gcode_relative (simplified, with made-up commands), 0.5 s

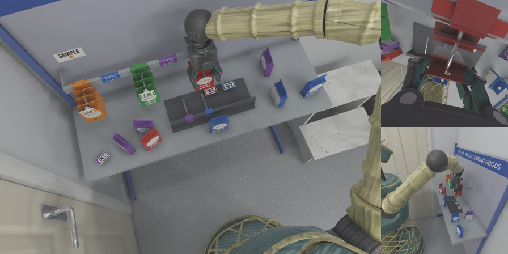R 716 -74 207, -15 2 -99, -14 -99 0, 69. Camera 257 143 1115, 33 -10 -94, -43 -90 -5

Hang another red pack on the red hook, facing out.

G91 G1 X21.1 Y-3.1 Z-2.3 A0.0 B0.0 C0.0 S66.7
